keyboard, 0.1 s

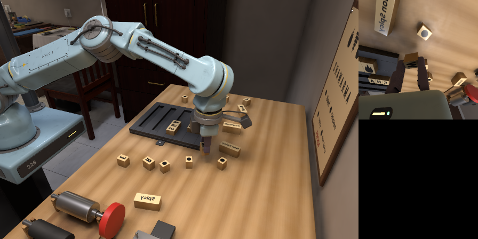R 68 391 479, 1 100 0, 11 0 -99, 27. Base. Camera 449, -1 54 84, 100 1 0

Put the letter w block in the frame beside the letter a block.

> a7 r4 w14 k1 q5 x10
